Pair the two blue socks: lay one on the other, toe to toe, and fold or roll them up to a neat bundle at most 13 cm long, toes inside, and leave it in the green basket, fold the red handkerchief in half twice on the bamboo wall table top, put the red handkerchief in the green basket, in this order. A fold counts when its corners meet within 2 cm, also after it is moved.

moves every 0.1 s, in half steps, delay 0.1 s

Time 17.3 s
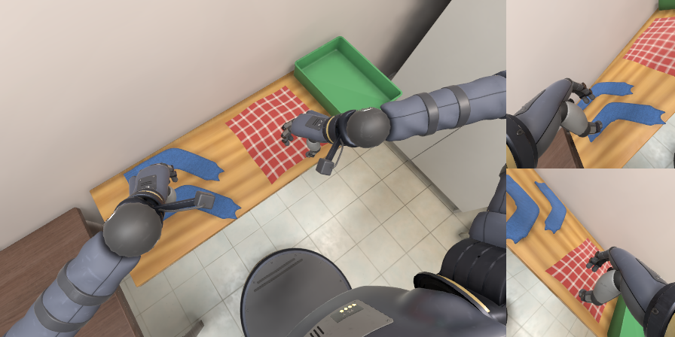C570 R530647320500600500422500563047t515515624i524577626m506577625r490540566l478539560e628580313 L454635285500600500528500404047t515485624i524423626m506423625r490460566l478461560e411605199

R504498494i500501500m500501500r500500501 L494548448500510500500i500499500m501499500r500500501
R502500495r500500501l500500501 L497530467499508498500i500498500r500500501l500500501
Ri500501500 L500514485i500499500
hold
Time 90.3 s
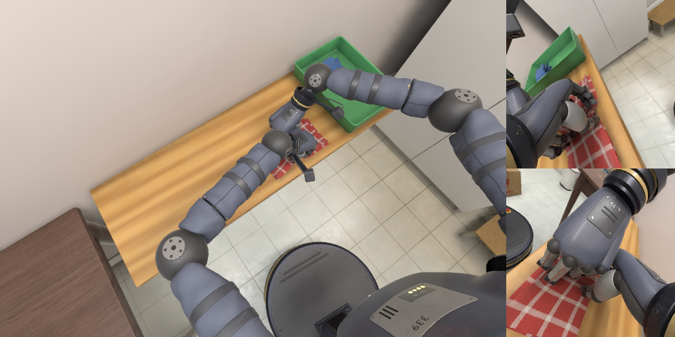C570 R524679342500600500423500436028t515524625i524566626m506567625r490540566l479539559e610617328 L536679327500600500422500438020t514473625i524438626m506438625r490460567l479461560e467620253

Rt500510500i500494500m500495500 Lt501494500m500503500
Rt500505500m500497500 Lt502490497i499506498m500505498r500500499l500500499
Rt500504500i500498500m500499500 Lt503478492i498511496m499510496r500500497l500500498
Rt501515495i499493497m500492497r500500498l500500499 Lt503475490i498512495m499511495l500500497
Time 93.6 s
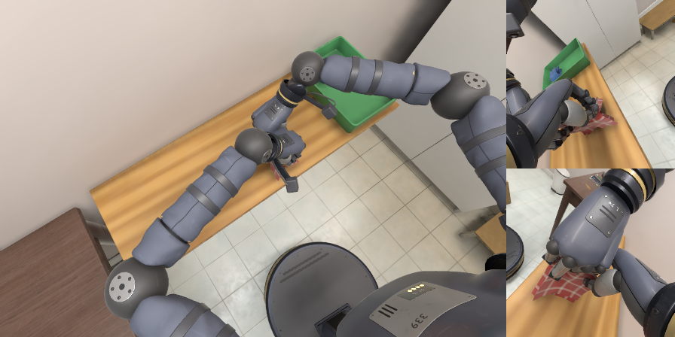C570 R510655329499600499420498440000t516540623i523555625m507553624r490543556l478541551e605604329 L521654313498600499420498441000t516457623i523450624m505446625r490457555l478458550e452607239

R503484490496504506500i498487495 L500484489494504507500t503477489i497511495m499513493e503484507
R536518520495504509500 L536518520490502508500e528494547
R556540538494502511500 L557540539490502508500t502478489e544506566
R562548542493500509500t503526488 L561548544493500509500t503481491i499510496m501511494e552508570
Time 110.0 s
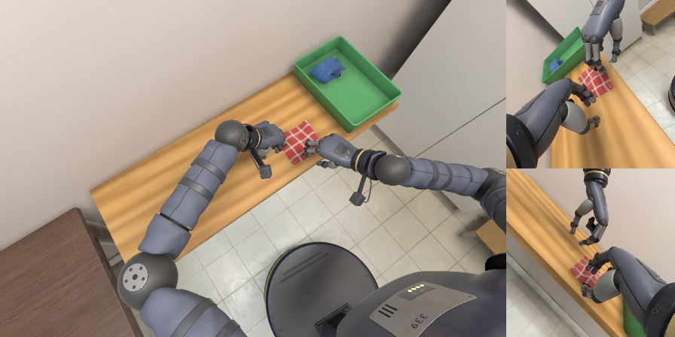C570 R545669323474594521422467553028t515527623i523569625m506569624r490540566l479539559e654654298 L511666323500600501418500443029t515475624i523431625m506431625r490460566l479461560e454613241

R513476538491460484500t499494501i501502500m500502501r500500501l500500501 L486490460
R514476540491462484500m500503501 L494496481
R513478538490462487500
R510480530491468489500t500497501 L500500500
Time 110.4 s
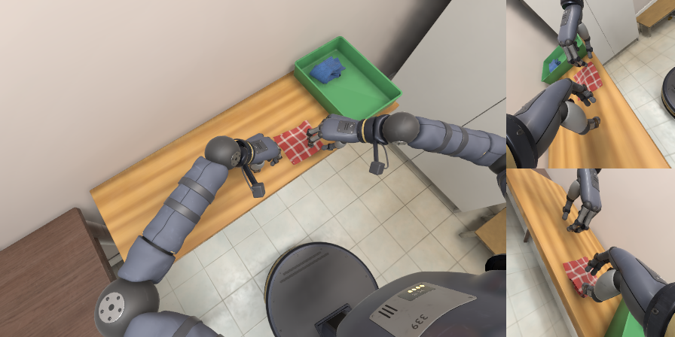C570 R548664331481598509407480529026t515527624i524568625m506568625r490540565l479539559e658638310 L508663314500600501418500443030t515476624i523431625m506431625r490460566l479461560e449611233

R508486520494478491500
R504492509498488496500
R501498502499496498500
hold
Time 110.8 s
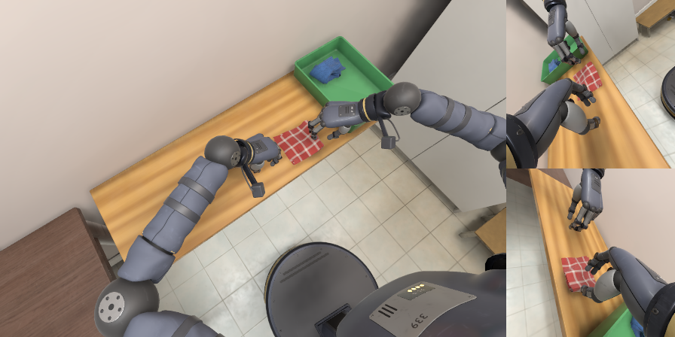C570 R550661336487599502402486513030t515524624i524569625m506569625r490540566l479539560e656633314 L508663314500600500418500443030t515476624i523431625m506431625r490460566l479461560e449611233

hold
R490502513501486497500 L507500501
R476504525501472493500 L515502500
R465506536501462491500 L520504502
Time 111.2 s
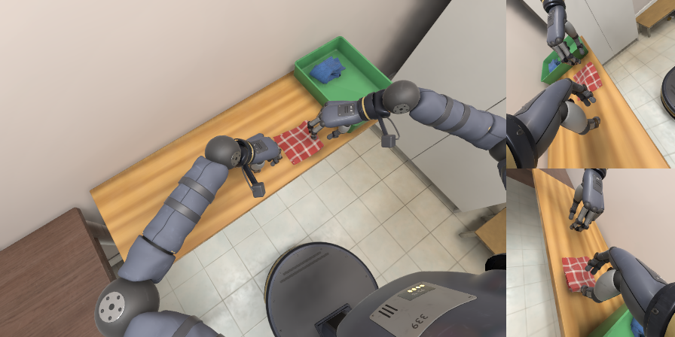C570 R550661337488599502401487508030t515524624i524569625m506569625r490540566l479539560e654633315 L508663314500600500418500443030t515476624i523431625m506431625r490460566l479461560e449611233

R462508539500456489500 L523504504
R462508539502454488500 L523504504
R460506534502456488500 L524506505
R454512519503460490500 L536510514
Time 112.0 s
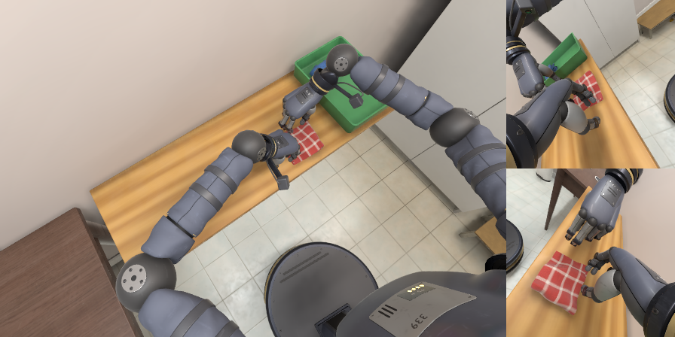C570 R530666347500600499413500451030t515524624i524569625m506569625r490540566l479539560e617630324 L523667320500600500418500443030t515476624i523431625m506431625r490460566l479461560e456613244

R461528479501488502500 L541526527
R477532486 L521530515
R491536495 L509534505
R500538500 L503536501
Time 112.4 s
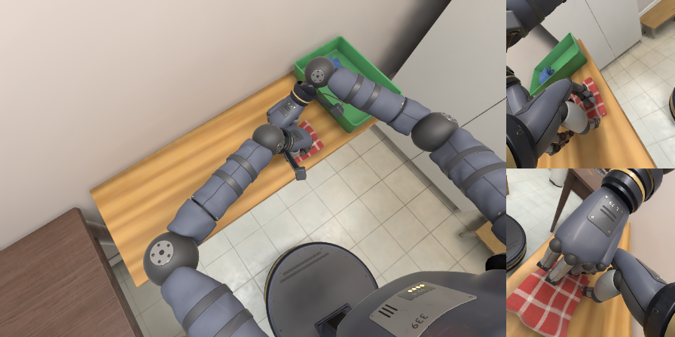C570 R522673342500600500418500443030t515524624i524569625m506569625r490540566l479539560e608632322 L532674326500600500418500443030t515476624i523431625m506431625r490460566l479461560e464616251

R502534499500500500500 L500534500
R500520500 L500520500
hold
hold
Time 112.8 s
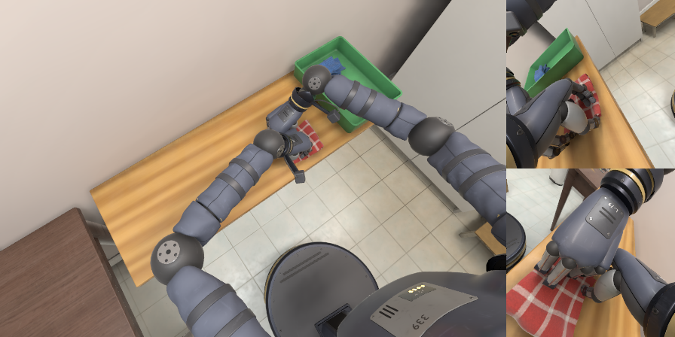C570 R522679342500600500418500443030t515524624i524569625m506569625r490540566l479539560e608635321 L533679326500600501418500443029t515476624i523432625m506432625r490460566l479461560e465620251

Li501499501m500499501
Rt500505500i500497500m500496500 Lt500496500i501502501m500503501
Rt500512500i500489500m500489500 Lt500489500i500510500m500510500
Rt501513497i499496499m500494498r500500499l500500499 Lt501491498i500503499m500504498r500500499l500500499
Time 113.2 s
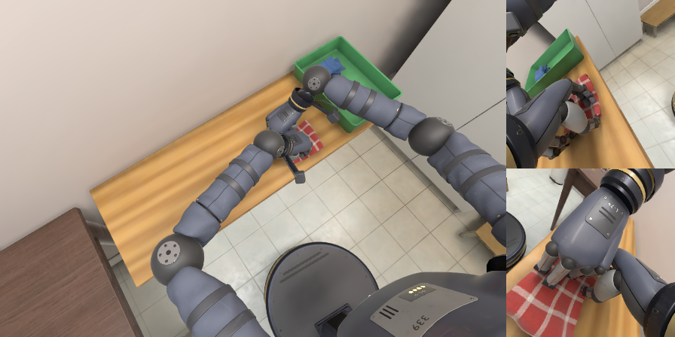C570 R522679342500600500418501443030t515524624i524568625m506569625r490540566l479539560e607634321 L533679326500600501418501443028t515475624i524433625m506432625r490460566l479461560e465620251

Rt502528491i498489497m500489495r500500497l500500497 Lt502478493i499510497m499510496r500500497l500500497
Rt504535484i497485494m499485492l501500497 Lt504469486i498515494m499514493
Rt503526488m499487495r500500497 Lt503473488i498515495m499514495r500500497l501499497
R500504500500500500500t503520490r500500497l501501498 Lt503480490m500509496r500500497
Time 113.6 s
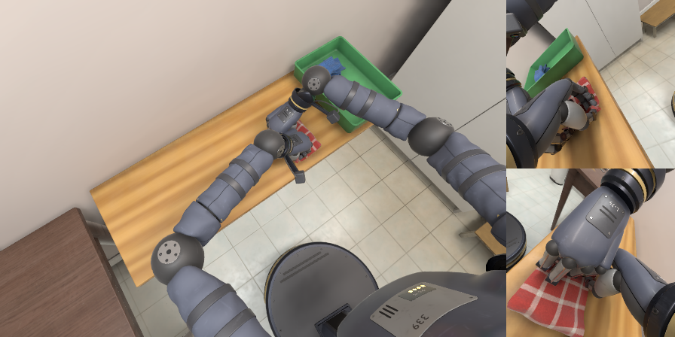C570 R522680342500600500418500443000t516543620i523558623m506558622r490540563l479539557e607635321 L533679327500600501418501443000t515457620i523442623m506444622r490460563l479461557e465620251

Rt503521490l500500498 Lt504480490i498512496m500509496l501499498
Ri499487496m500488495r500500497l500500498 Lt504479490i498513496m500510496r500500497l500500498
Rl500500498 Lt503480490l500500498
Rt502519491r500501497l500501498 Lt503481492i498512496m500510497r500499497l500500498
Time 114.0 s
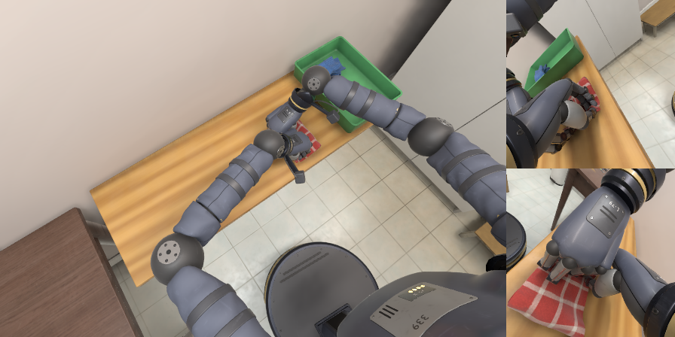C570 R522679342500600500418500443000t516544621i523559624m506558624r490540560l479539555e607635321 L532679326500600501418501443000t515457621i523442624m506445622r490460560l479460555e465620251

Rt502517492i498489496m499489495l500501498 Lt502484493i498511496m500509497l500499498
Rt502518492i498488496r500501498l500501498 Lt503482492i498512496r500499498l500499498
Lt503481492m499510496r500499498
Rt502519492r499501499l500501499 Ll500499499
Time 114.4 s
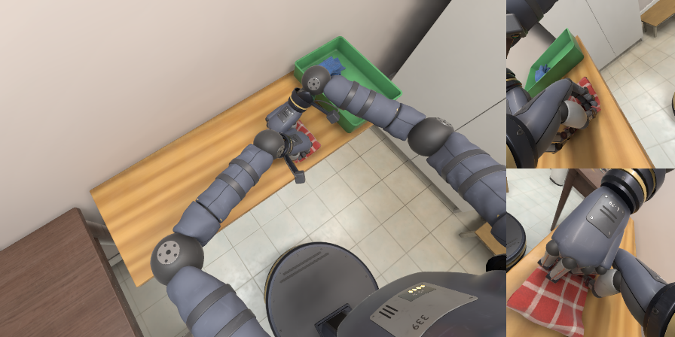C570 R521679342500600500418500443000t517543621i524558625m507557624r491541557l478541552e607635321 L532679327500600501418501443000t516457622i524443625m507446623r490459557l478459552e465620251

Rm499489495 Lt502480491i497513495r499498499
Rr499501499 Lt502479491m499511495
R503508501t502520491r500501499
Ri498487495m499488494 Lt503479490i498514495
R503496503 L499498498
R506476504 L503478501
R507456506i497487495 L506458504t503478489
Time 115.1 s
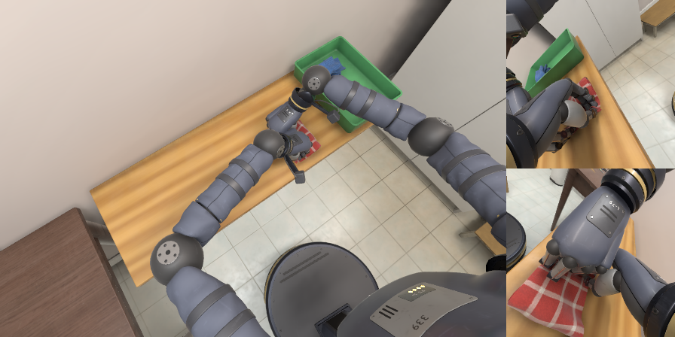C570 R522679342500600500418500443000t517543622i524558625m507557624r490543556l478542551e608635321 L532679326500600501418500443000t516457622i524443625m506446624r490457556l478458551e465620251

R509446505e512474514 L510448504t502486495i498508497m499508497e501468508
R512442502 L512442502t501493498i499505498m499504498e500464511
R515436500 L515438500e503466512
R515430500 L518432501m500505498e502464510
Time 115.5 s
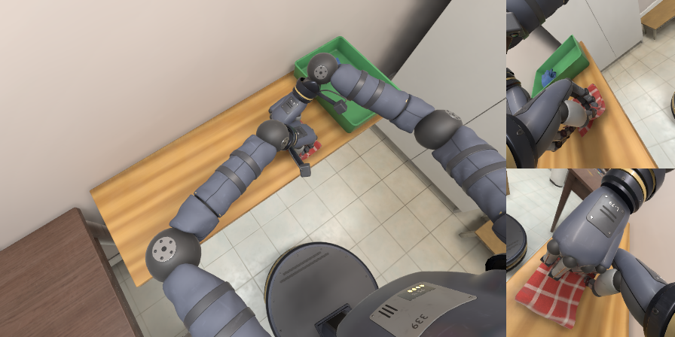C570 R524668343500600500418500443000t517543622i524558625m507557624r490543556l478542551e610630324 L534668327500600500418500443000t515457623i524445625m506446624r490457556l478458551e465614253

R517426500 L520426501e505460513
R518424497 L519424499
R516424496 L516424498t501491496i498505498
R509422494 L509424494t502488495i498507498m500507497
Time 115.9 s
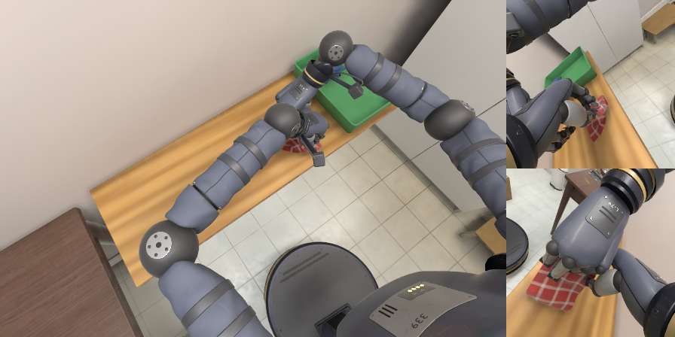C570 R527652343500600500418500443000t517543622i524558625m507557624r490543556l478542551e613624326 L538652327500600500418500443000t515457623i524446625m506446624r490457556l478458551e465605255

R499422492 L501422491t501492497i499505498m500505498
R488424487 L491424489
R481426484 L483426485e488456487
R475428482e472456505 L476428484t501490496
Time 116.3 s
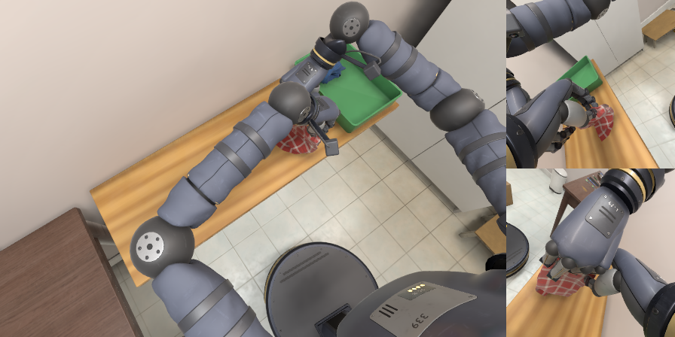C570 R528635341500600500418500443000t517543622i524558625m507557624r490543556l478542551e611616328 L539635326500600500418500443000t515458623i524446625m506447625r490457556l478458551e465597255

R473428481 L473430481t502487495i498506498m499506497
R470440480 L472440479t502485494i498508497m499508496
R467460477 L467458477t502482492i498509496m499509495
R462474475 L462474475t502485494i498508497m500508496
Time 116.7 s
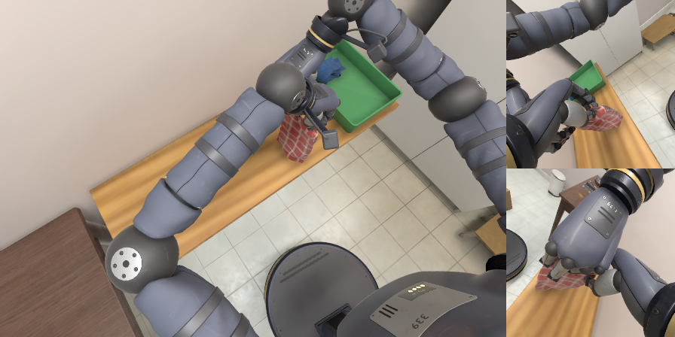C570 R522620337500600500418500443000t517543622i524558625m507557624r490543556l478542551e604607329 L533620321500600501418500443000t515457623i523446625m506447624r490457556l478458551e461589251

R458486472 L459486473t501492497i499504498m500504498
R458492472 L460492471
R461496473 L463496472
R472498479 L473498481
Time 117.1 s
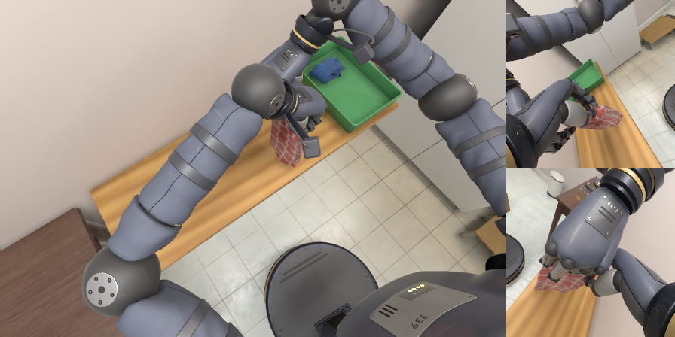C570 R513616331501600500418500443000t517543622i524558625m507557624r490543556l478542551e597604327 L524616316500600501418500443000t515457623i523446624m506446624r490457556l478458551e455589244

L488500492
L499500498
R503500501 L503500501
hold
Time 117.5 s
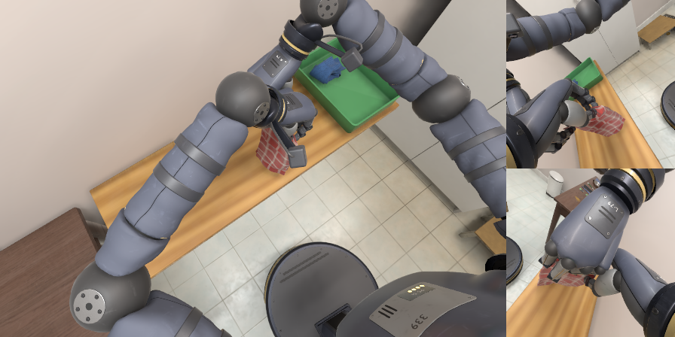C570 R509616329501600500418500443000t517543622i524558625m507557624r490543556l478542551e594604326 L520616313500600500418500443000t515457623i524446624m505446624r490457556l478458551e453589241

hold
hold
hold
hold
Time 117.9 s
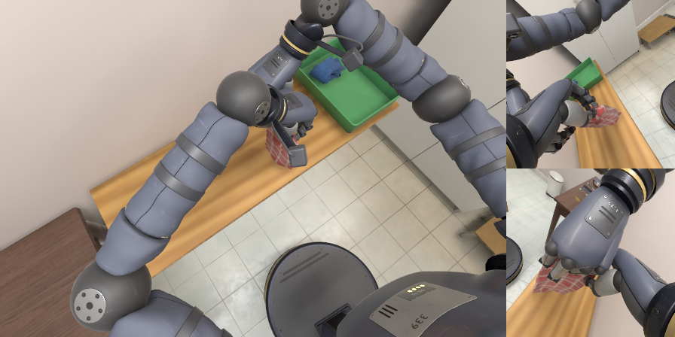C570 R509616329501600500418500443000t517543622i524558625m507557624r490543556l478542551e594604326 L520616313500600500418500443000t515457623i524446624m505446624r490457556l478458551e453589241

hold
hold
hold
hold
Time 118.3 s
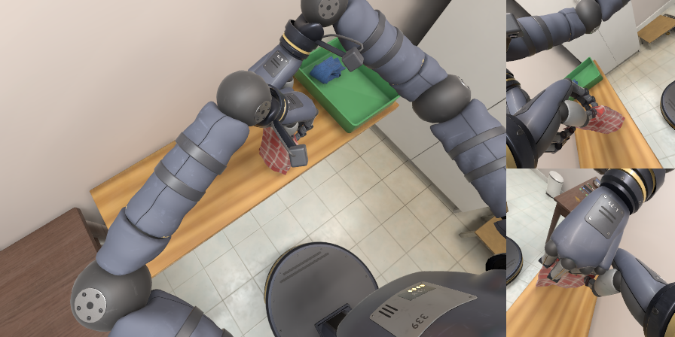C570 R509616329501600500418500443000t517543622i524558625m507557624r490543556l478542551e594604326 L521616313500600500418500443000t515457623i524446624m505446624r490457556l478458551e453589241

hold
hold
hold
hold
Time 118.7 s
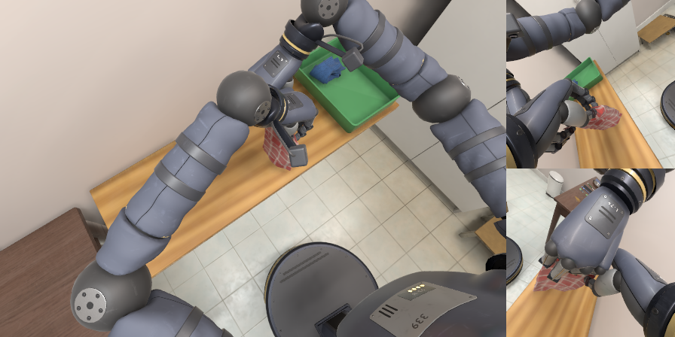C570 R509616329501600500418500443000t517543622i524558625m507557624r490543556l478542551e594604326 L521616313500600500418500443000t515457623i524446624m505446624r490457556l478458551e453589241

hold
hold
hold
R487490490 L487490490
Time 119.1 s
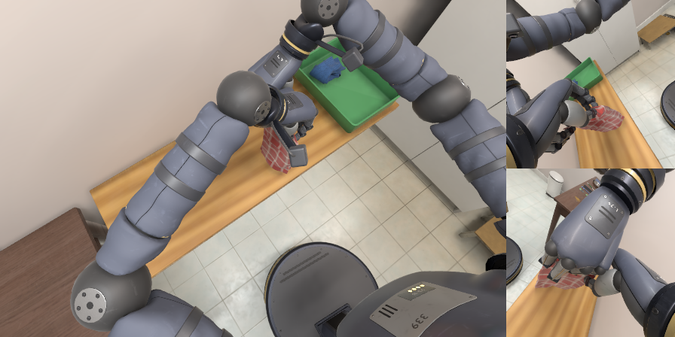C570 R509616329501600500418500443000t517543622i524558625m507557624r490543556l478542551e594604326 L521616313500600500418500443000t515457623i524446624m505446624r490457556l478458551e453589241

R473480481 L473480481
R463478474 L463478474
R463484472 L463484472
R463490474 L463490474
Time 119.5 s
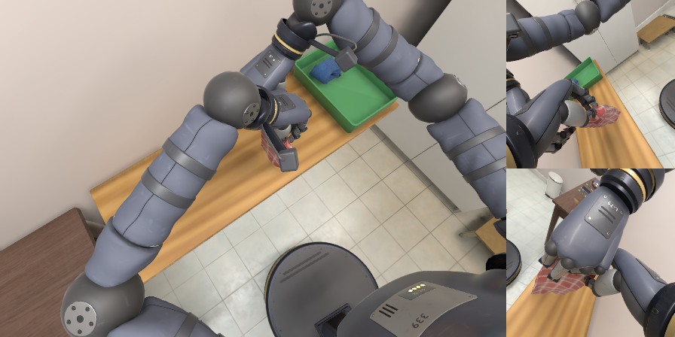C570 R505613325501600500418500443000t517543622i524558625m507557624r490543556l478542551e589601325 L516613310500600500418500443000t515457623i524446624m505446624r490457556l478458551e450589237

R464496476 L464496476e481500464
R462498475 L463498474e484496466
R461500473 L461498473
R463500474 L463500474
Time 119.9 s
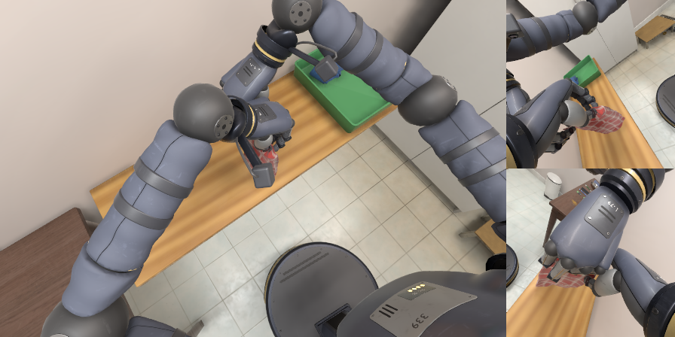C570 R496611320501600500418500443000t517543622i524558625m507557624r490543556l478542551e582599321 L508611304500600500418500443000t515457623i524446624m505446624r490457556l478458551e446589229

R469500478 L469500478
R482500488 L482500488
hold
hold
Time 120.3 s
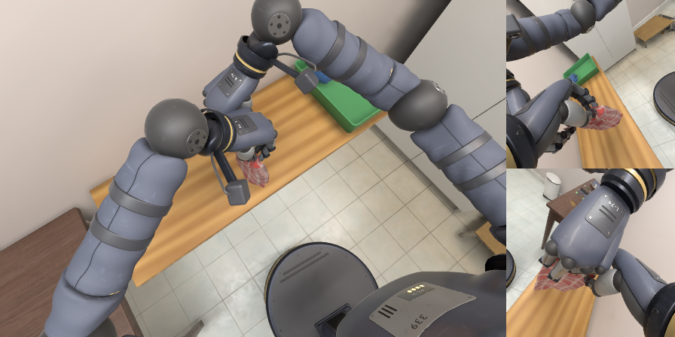C570 R490612315501600500418501443000t517543622i524558625m507557624r490543556l478542551e577598318 L501611299500600500418500443000t515457623i524446624m505446624r490457556l478458551e444590223

hold
hold
R511512506501500502500e515506511 L511512506498500501500
R523526514499500503500 L523526514497500503500
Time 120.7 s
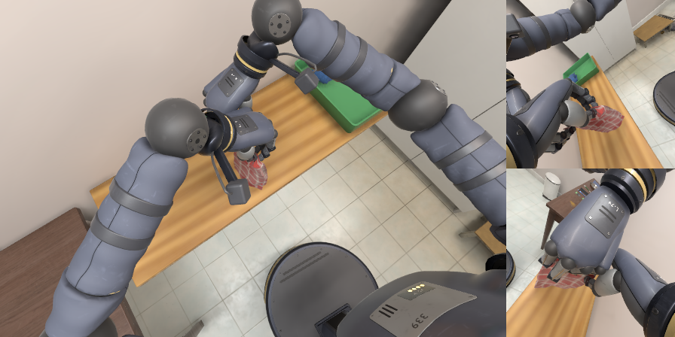C570 R490612315500600500418500443000t517543622i524558625m507557624r490543556l478542551e577598318 L501611299500600500418500443000t515457623i524446624m505446624r490457556l478458551e444590223

R530530520497500503500 L530532520
R531528522497500503500 L531528522497500503500
R531524522499500503500 L531526522497500503500
R532522521498500505500 L533522523497500503500
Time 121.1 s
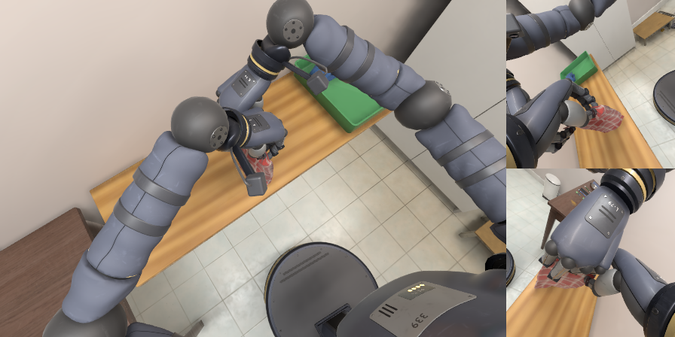C570 R495618319498600498418498443000t517543622i524558625m507557624r490543556l478542551e583603322 L507617303497600498418497443000t515457623i524446624m505446624r490457556l478458551e446592229

R538518525 L538518525497500503500
R542516528497500503500 L542516528497500503500e523492540
R542516528497500503500 L542516530497500503500e525490540
R542516528497500503500 L542518528497500503500
